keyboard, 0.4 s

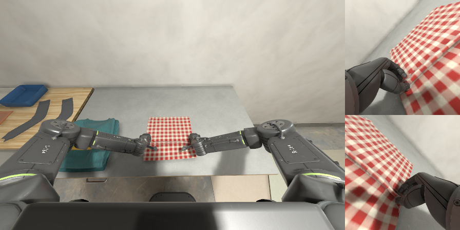R 126 715 327, 1 100 3, -1 -3 100, 14, tips 13 30 105, 18 56 106, 4 59 106, -12 59 104, -26 61 94. L -156 714 325, 0 100 3, 1 3 -100, 16, tips 13 -28 105, 18 -56 106, 3 -58 106, -11 -59 103, -26 -60 93. Base. Head 0 52. Camera 1530, 0 79 61, 100 0 0

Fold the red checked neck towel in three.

R> w7 z39 thumb 0 -15 -3 index 0 3 -1 middle 0 1 0 ring 1 2 -1 little 1 2 -1 L> w6 z30 thumb 0 8 -2 index 0 -3 0 middle 1 -4 -1 ring 0 -1 -1 little 1 -2 0
